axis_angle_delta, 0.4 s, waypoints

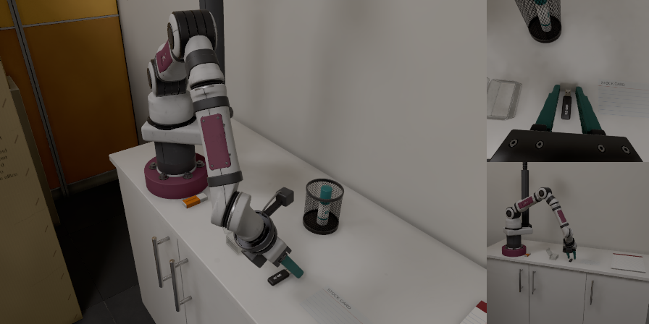R 280 313 18, -40 40 -83, 70 71 0, 31. Camera 841 306 588, -85 -13 -52, -15 99 0

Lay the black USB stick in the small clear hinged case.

position: 0.0 0.0 0.0; rotation: 0.03 0.28 -0.96 0.9; gripper: 0.8
